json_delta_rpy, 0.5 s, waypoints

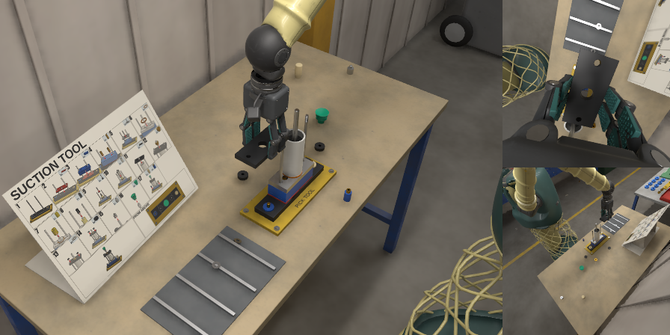R 690 -101 272, 1 1 -100, 84 -54 1, 56. Base. Camera 651 798 1058, 5 -72 -69, -100 -8 1

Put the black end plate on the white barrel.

{"arm": {"position": {"x": -50.1, "y": -77.6, "z": 44.7}, "rotation": {"roll": -0.3, "pitch": 0.4, "yaw": 0.0}, "grip": 0.41}}
